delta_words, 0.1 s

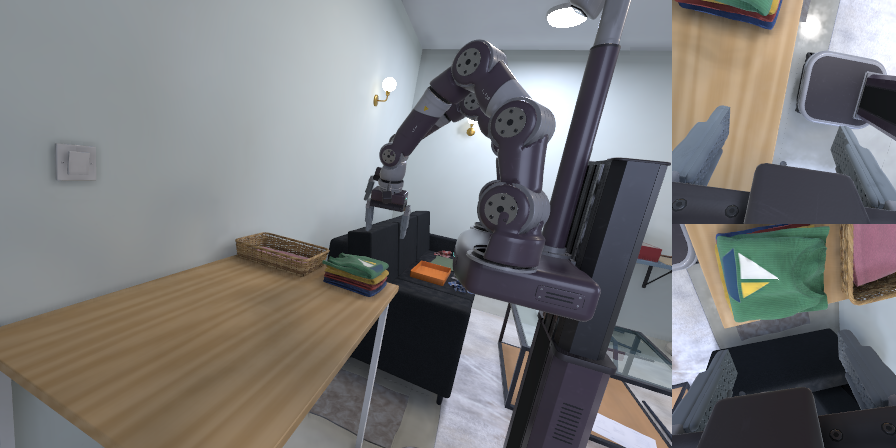R 184 133 1209, -16 98 8, -90 -18 40, 94. L 174 181 933, 10 97 23, 92 0 -40, 94. Base. Camera 463, 3 19 98, 99 -14 0

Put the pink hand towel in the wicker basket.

done
